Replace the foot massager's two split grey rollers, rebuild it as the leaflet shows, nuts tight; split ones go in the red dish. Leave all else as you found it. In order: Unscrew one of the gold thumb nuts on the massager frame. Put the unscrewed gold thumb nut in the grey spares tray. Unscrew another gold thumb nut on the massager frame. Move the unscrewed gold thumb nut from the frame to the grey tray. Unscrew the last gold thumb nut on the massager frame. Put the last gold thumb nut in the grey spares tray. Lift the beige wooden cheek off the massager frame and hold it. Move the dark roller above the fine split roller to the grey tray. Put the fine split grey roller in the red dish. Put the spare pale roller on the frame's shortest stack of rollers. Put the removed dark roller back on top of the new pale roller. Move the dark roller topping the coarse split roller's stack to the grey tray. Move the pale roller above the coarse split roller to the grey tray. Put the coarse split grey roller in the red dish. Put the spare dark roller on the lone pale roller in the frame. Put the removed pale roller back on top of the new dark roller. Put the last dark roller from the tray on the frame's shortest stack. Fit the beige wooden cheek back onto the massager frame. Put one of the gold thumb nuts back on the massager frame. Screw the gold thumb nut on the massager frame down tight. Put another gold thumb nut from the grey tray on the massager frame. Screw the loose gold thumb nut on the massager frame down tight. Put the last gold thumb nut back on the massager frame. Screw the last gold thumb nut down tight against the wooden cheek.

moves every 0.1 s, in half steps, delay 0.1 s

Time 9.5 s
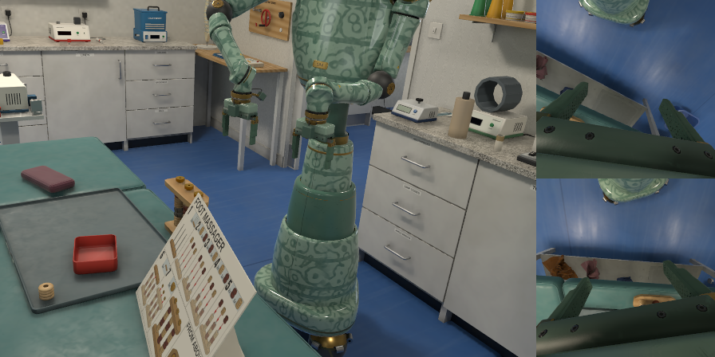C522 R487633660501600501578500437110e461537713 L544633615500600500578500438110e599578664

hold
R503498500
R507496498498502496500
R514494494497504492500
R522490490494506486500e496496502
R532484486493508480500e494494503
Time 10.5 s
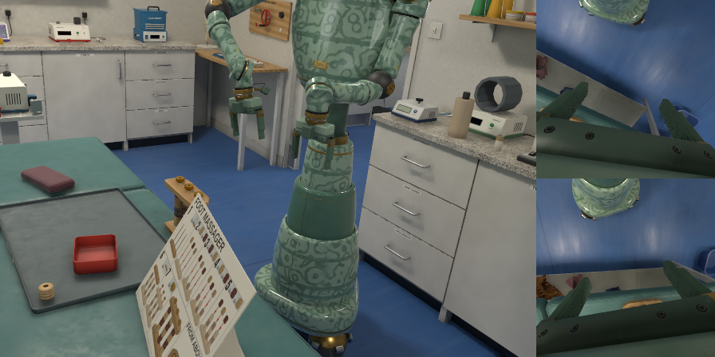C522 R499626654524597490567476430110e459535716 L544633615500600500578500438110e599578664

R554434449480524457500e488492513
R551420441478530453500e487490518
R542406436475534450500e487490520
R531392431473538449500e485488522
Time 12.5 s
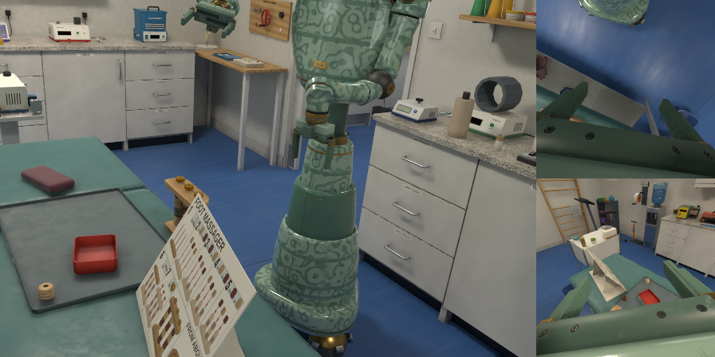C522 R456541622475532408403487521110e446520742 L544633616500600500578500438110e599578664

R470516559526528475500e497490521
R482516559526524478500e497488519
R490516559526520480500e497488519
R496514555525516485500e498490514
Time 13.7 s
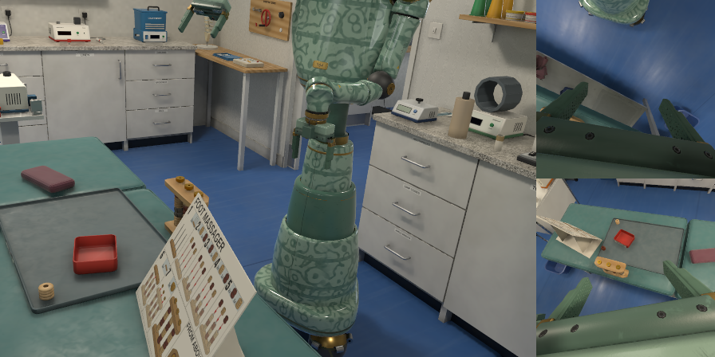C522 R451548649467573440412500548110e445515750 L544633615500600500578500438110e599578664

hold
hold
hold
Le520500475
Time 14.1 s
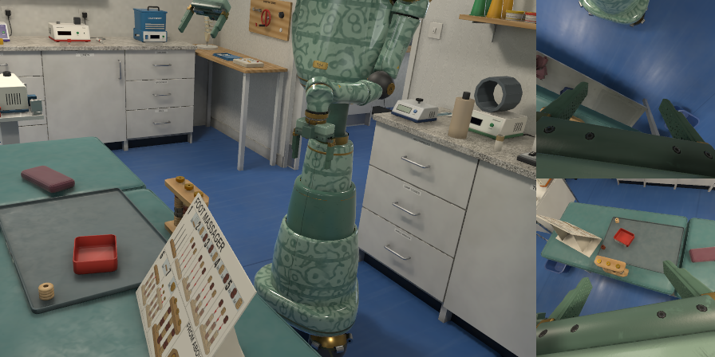C522 R451548649468573440412500548110e445515750 L544633616500600500578500438110e599578664

Le539498449
L501500499e544494437
Le542490433
Le538484429
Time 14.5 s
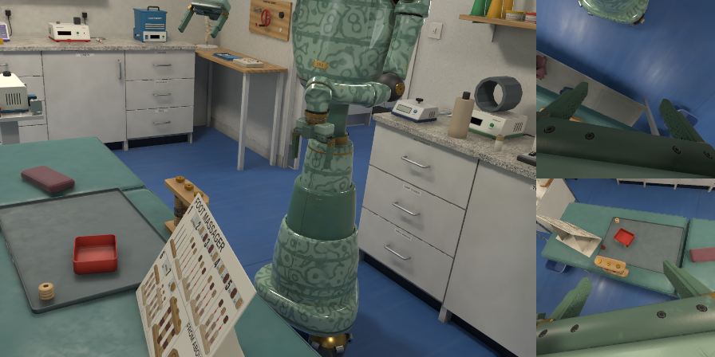C522 R451548649468573440412500548110e445515750 L544633615500600499578500437110e607577652

Le533478428
L501500501e529474426
Le525468428
Le518462430
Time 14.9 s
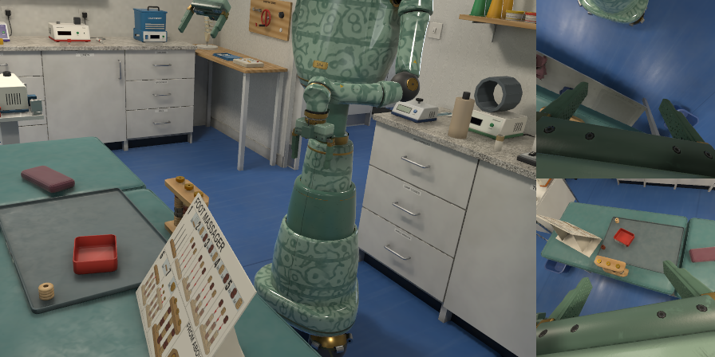C522 R451548649468573440412500548110e445515750 L544633616500600499578500437110e613572636

Le511458432
Le505456435
Le501454439
L503500500e496452442
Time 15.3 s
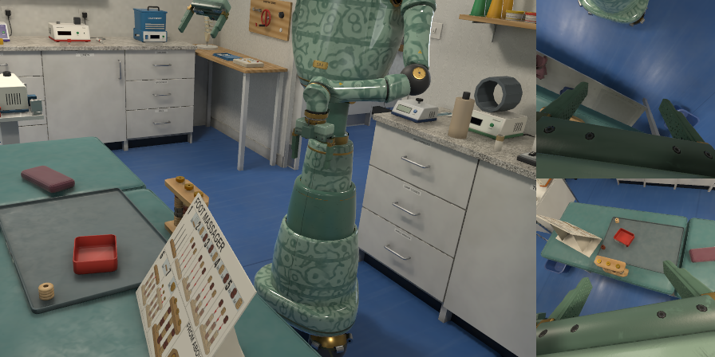C522 R451548649468573440412500548110e445515750 L543633616500600499578500437110e614563623

Le492450447
Le485450451
R501498501501510499460 L504490493501506501485e491454459
R500496503505528494460 L509474481500518500500e504464469
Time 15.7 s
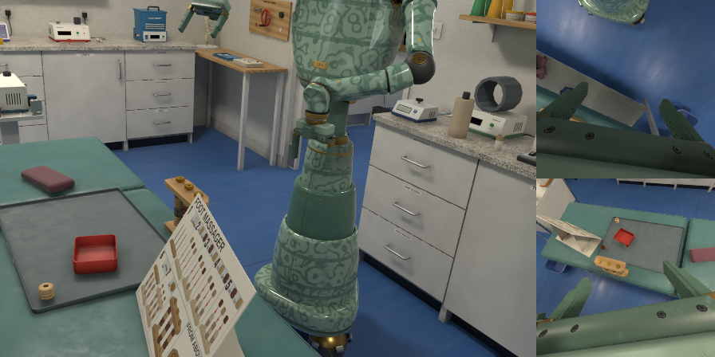C522 R451548649466574441414501550104e445515749 L544632615499600499577500436101e612552612

R500494503511550488460 L514450467501532499500
R502494504513574482466 L520430451501546499500
R506492505515590478500 L524416438500556500500
R512492505513596477500 L525410434501560499500
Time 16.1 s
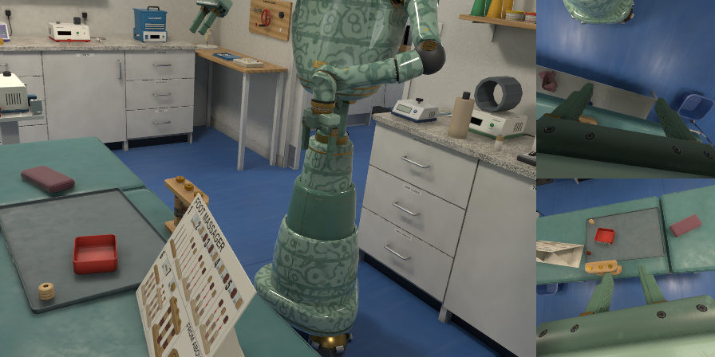C522 R451547650454583469449504586040e446510733 L548618605499600499553500415095e618543606

R517490502510598474500 L525406431501562499500
R520490499504598471500 L525406434501562499500
R527488494499598472500 L525404434500562500500
R531488490493598472500 L525404434500562500500
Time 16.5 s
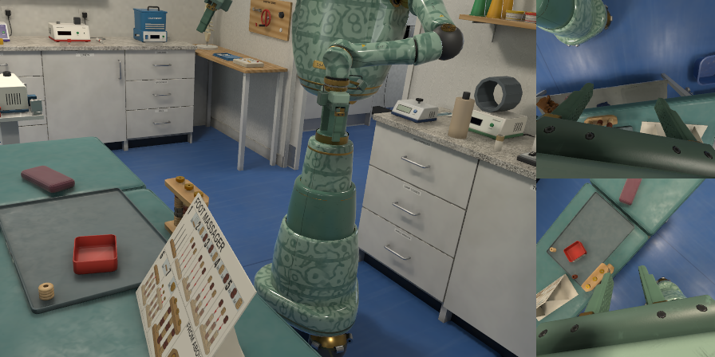C522 R455545650464593505520503598040e451496716 L553598591499600500509500400095e625531600

R535490483486598474500 L525404436501564499500
R539490478482596475500 L521400444501566499500
R540490474479596478500 L516394452499570499500
R541490470477598484500 L512390465499572499500
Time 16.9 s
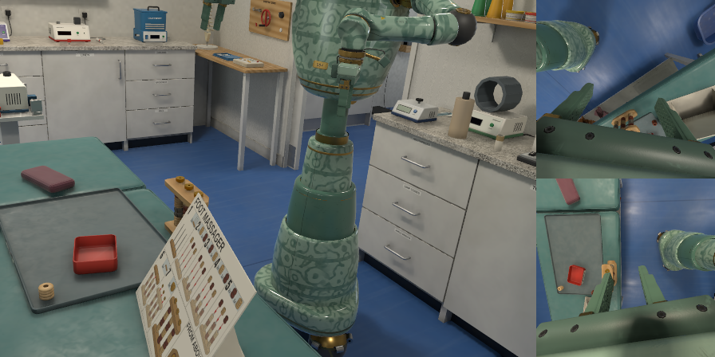C522 R463543645489599511581502558040e455489710 L558576579499600500460500409095e629521597

R545490465480598490500 L509388478501572499500
R548488462483600492500 L505388488501574499500
R548488459487600496500 L503404494500564500500
R550488456492600500500 L500428497500548500500
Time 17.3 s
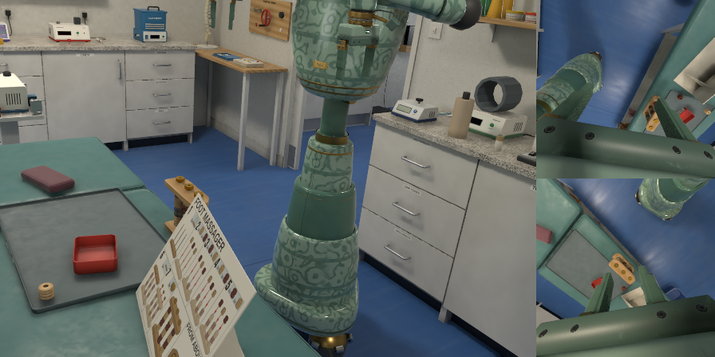C522 R473541637500600503599500487040e458483707 L560553576499600500419500441095e628511596

R554488455494600500500 L501456499500530500500
R559488453496600502500 L500482500
R558488450497600500500
R560486449497598500500
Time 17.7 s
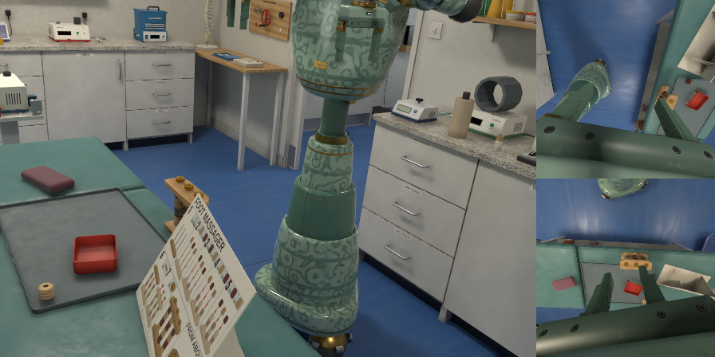C522 R486539627500600500563500422040e469475697 L560547575499600500412500453095e628509595

R553488456497584500500e550488456
R542492468497564500500e534502469
R525496482499540499500e519504482
R510498492500518500500e508506491
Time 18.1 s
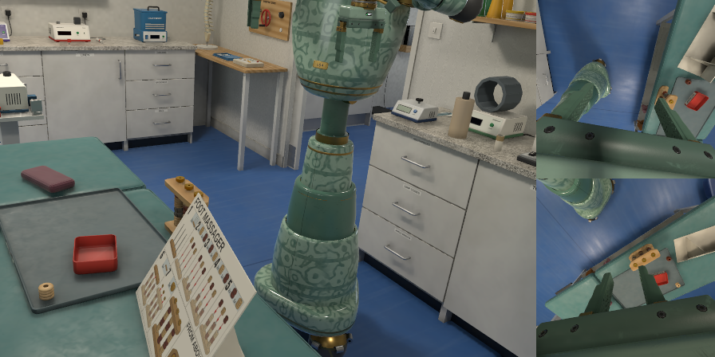C522 R495537619500600500518500402040e478474690 L560547575500600500412500453095e628509595

Re501502499
hold
hold
hold
hold
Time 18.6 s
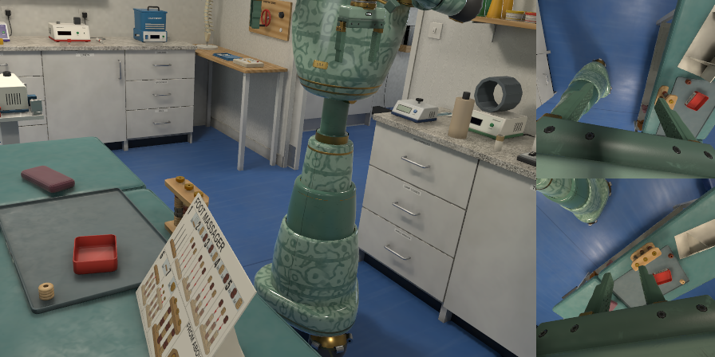C522 R495537619500600500516500401040e478474689 L560547575500600500412500453095e628509595

R500498503
hold
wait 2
B501500500
B503499501
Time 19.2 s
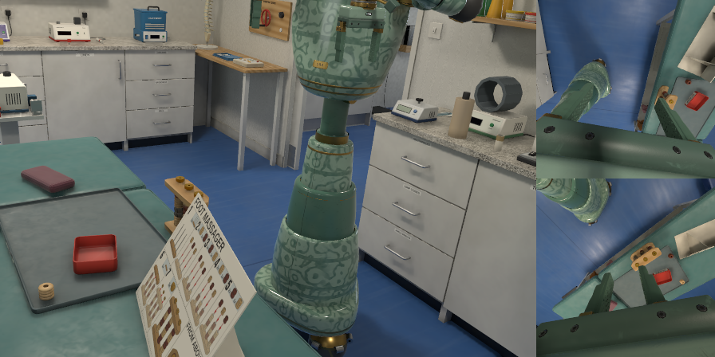C522 R495537619500600500516500401040e478474690 L560547575499600500412500453095e628509595

B506497502
B509496503
B512495504
B515493504
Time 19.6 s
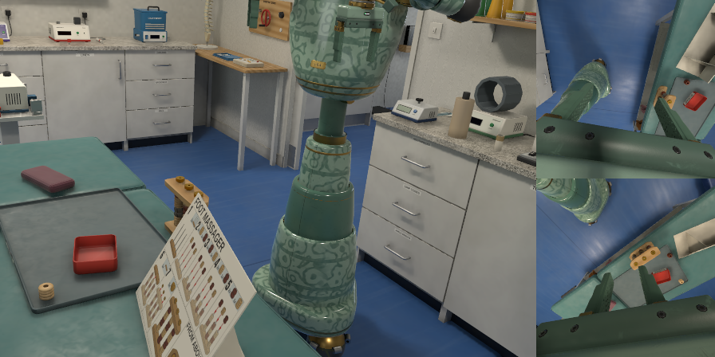C522 R492537617500600500517500401040e474474687 L557547573499600500412500452095e625509594

B518492505
R499500501 B521491506
B522490507
B524490508
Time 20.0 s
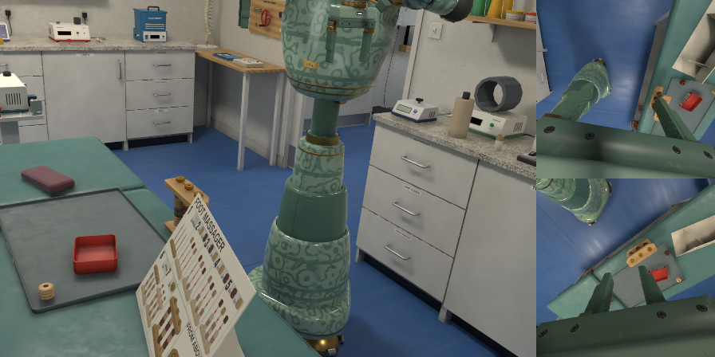C522 R485537611500600500519500402040e466474681 L551547569499600500413500450095e619509590

B525489508
B526489508
B526489508
B526488507
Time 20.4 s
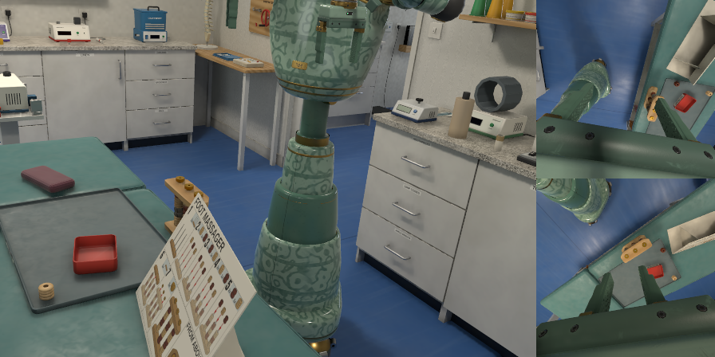C522 R477537603500600500521500402040e457474672 L544547562499600500414500448095e611509586

B526489507
B525489508
B524490507
B522491507
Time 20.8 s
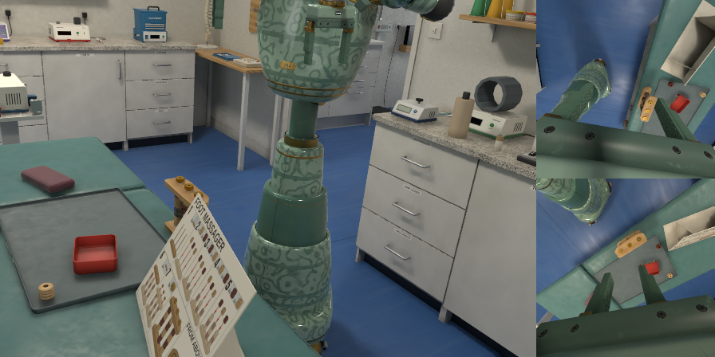C522 R469537595500600500523500403040e447474664 L537547556500600500416500446095e604509581

B520491506
B517492505
B515494505
B512495504
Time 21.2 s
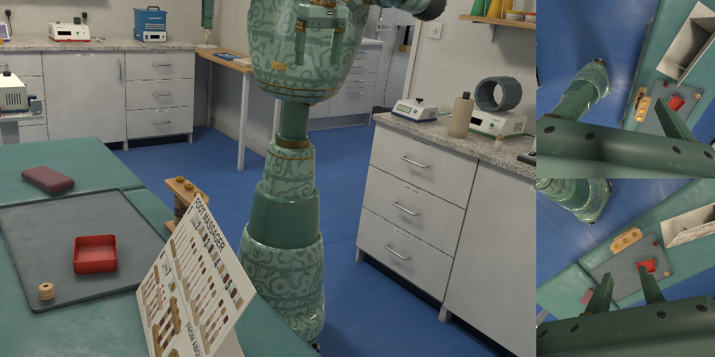C522 R464537590500600500525500403040e441474658 L532547552500600500417500445095e598509578

B509496502
B506497501
hold
hold
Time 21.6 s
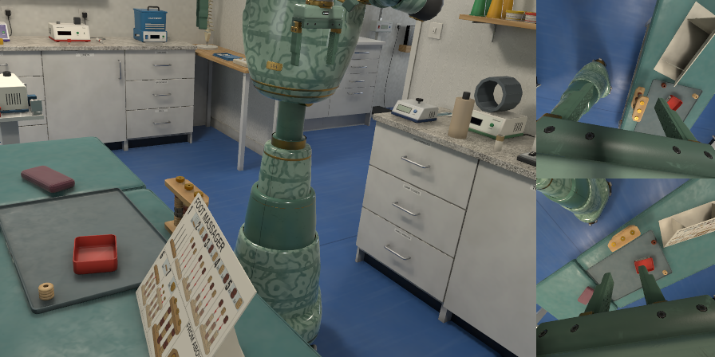C522 R462537588500600500525500403040e438474656 L530548550500600500417500445095e596509576

hold
hold
hold
hold
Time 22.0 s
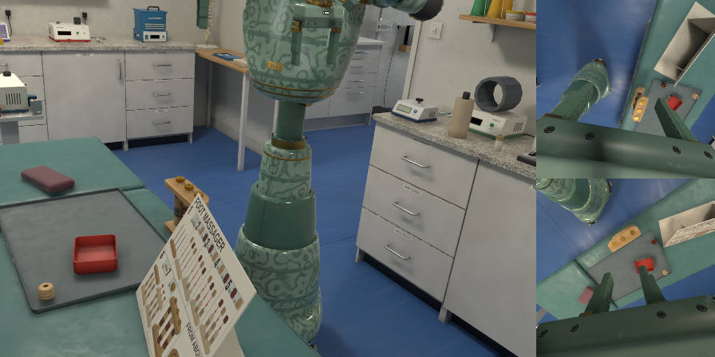C522 R462537588500600500525500403040e438474656 L531547550499600500417500445095e596509576

hold
hold
hold
hold
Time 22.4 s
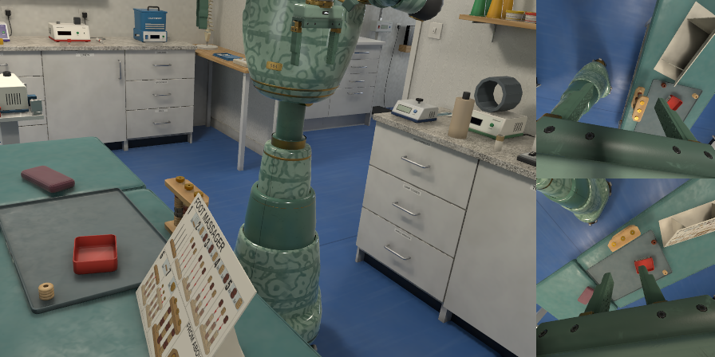C522 R462537588500600500525500403040e438474656 L531547550499600500417500445095e596509576

hold
R500502500 L500502500
R501510501e497514500 L501508501e500506500
R501518501e496524499 L500518503e501512499
R499524501e494532500 L500526500e501520499
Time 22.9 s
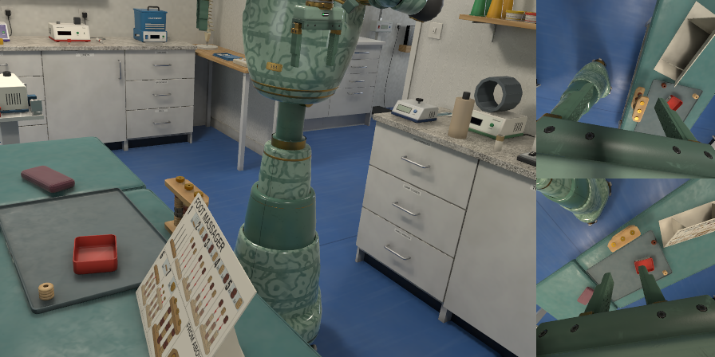C522 R462540588500600500525500403040e438477656 L531550550499600500417500445095e597510576

R499530501e496536499 L500530500e501528499
R499538501e496542499 L500536500e501536499
R500542500e494548497 L500544500e501540499
R500550500e493550496 L501552501e501544499
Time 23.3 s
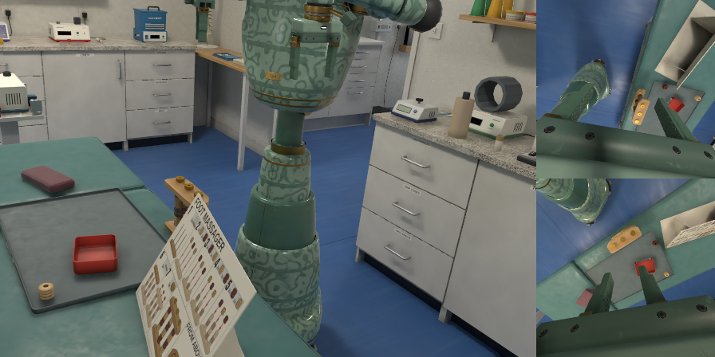C522 R462548588500600500525500403040e437486656 L530558550499600500417500444095e597518576

R500548500e493546496 L501548501e501540499
R501542501e494540497 L499540501e501536499
R500536503e496536499 L499534501e500532497
R499536501e496538499 L501536501e501536496
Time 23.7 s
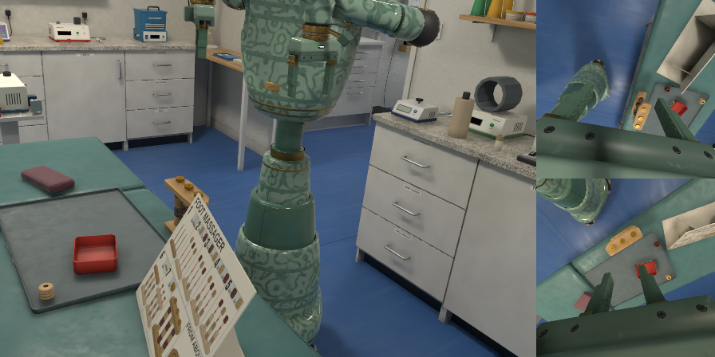C522 R462557588500600500525500403040e435495655 L530568550499600500417500445095e597526575

R500542500e494544497 L501542501e501542496
R500544500e494544497 L500544500e501542496
R501544501e493544496 L500544500e501542496
R501540501e494542497 L501540501e501540496
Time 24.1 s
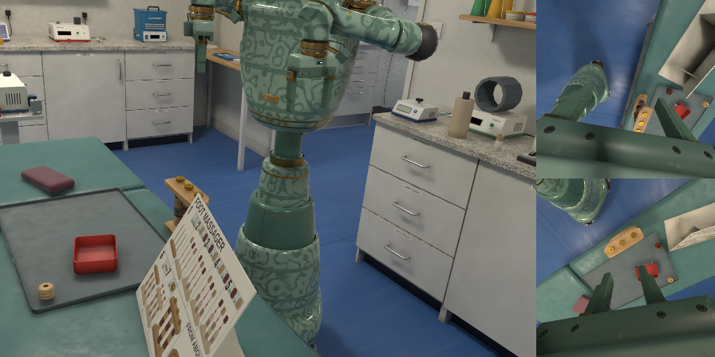C522 R462567588500600500525500403040e434505655 L530577550500600500417500445095e598535575

R500540500e493542496 L500540503e500542494
R499540501e493542496 L499540501e500540494
R499544501e493542496 L500544500e500542494
R501546501e493544496 L500546500e500544494
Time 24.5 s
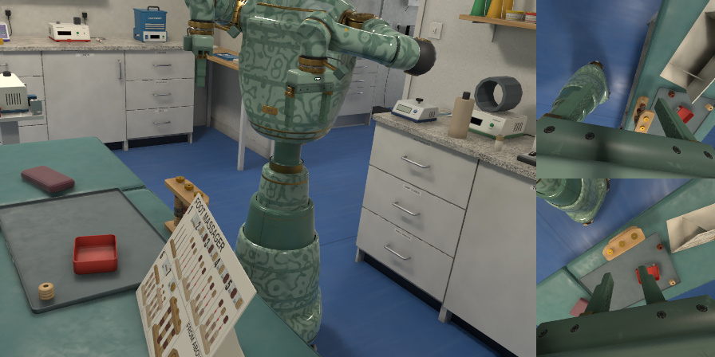C522 R462576588500600500525500403040e432514654 L530587550500600500417500445095e598544574

R501546501e491546495 L500544500e500546494
R500542500e491542495 L501542501e500542494
R500538500e494538495 L501540501e500538494
R500536500e493538496 L500538500e500538494
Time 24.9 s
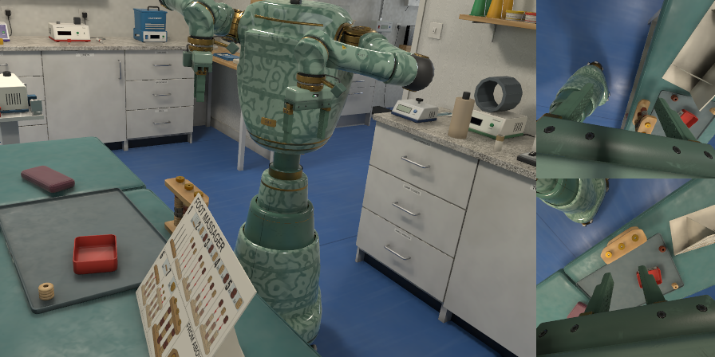C522 R462586588500600500525500403040e431523653 L530596550500600500417500445095e598553573

R501538501501500499500e491538495 L500538500501500499500e500540494
R501534501e493534496 L500532500e500534494
R499538501e493534496 L500536503e503536494
R499542501e491538495 L500542503e503542494
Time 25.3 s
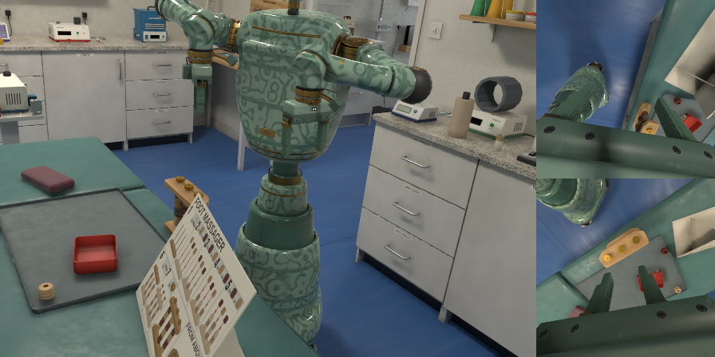C522 R462594588501600500525500403040e429531652 L530604550500600500417500444095e598561571

R501538501e491538495 L500540500e503540494
R501534501e491536495 L500536500e503536494
R500536500e491536495 L500536503e503536494
R500534500e491534495 L500534503e503536494
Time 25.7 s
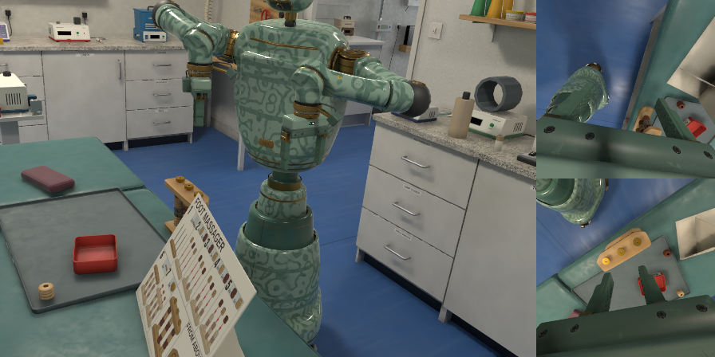C522 R462603588501600500525500403040e427539651 L530613550500600501417500445095e599570570

R500536500e491532495 L500534500e503536494
R501534501e491530495 L500532500e503534494
R501532501e491530495 L501530501e503532494
R500530503e491530495 L501530501e503532494
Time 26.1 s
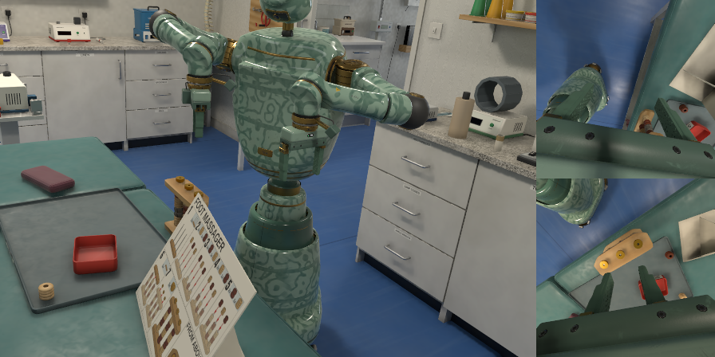C522 R462610587501600500525500403040e425546650 L530620550500600501417500445095e599577569

R500532503e491528495 L500532500e503532494
R500530500e494526495 L499530501e503532494
R500528500e493526493 L500530503e504532493
R501530501e491530495 L501530501e504534493
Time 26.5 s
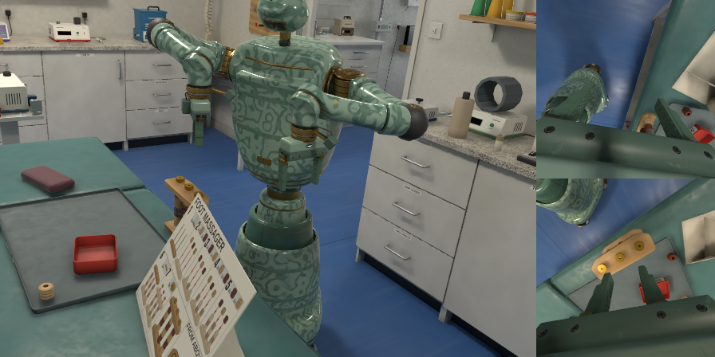C522 R462617588501600500525500403040e423551648 L530627550500600500417500444095e600584567

R501528501e491528495 L501528501e504534493
R501522501499500501500e493524496 L500522500e504530493
R500514503e494514497 L501516501499500501500e503520494
R500508503 Le504510498
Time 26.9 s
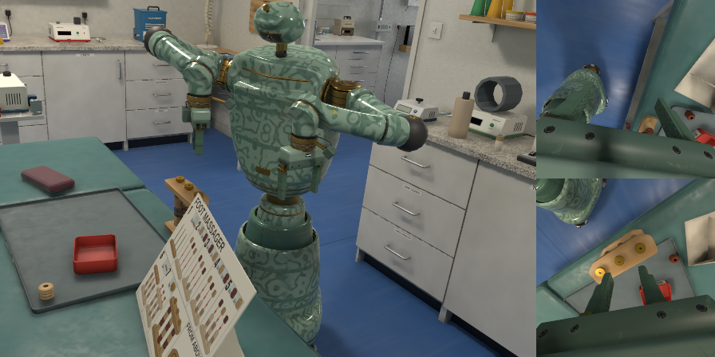C522 R462622588500600500525500403040e422556648 L531632550500600500417500445095e600590566

L500500503
hold
R501500501
hold
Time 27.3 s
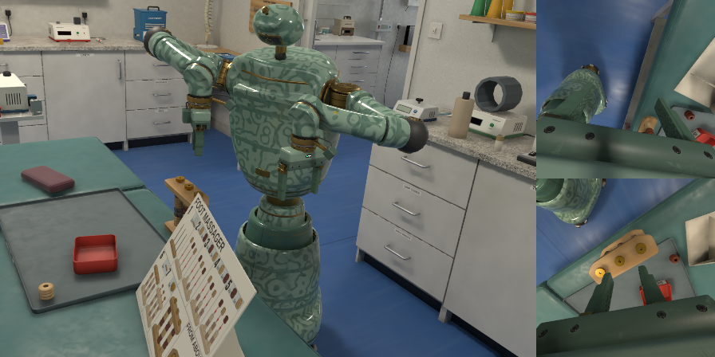C522 R462622588500600500525500403040e422556648 L531632550499600500417499445095e600590566

hold
R504522493
R506548481
R508576470500502500500
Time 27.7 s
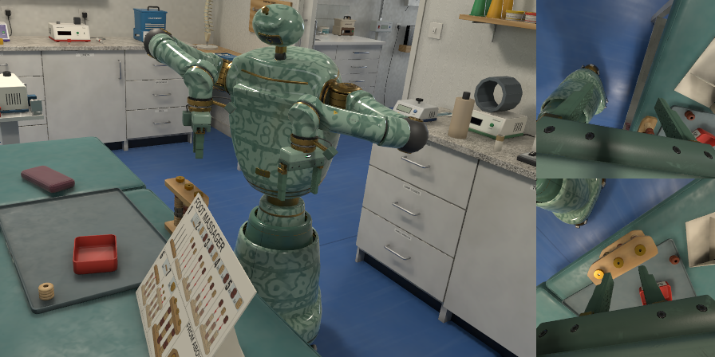C522 R463627586500600500525500403040e423560645 L531632550499600500417499445095e600590566

R511592464
R510582468
R507560477
R502532489
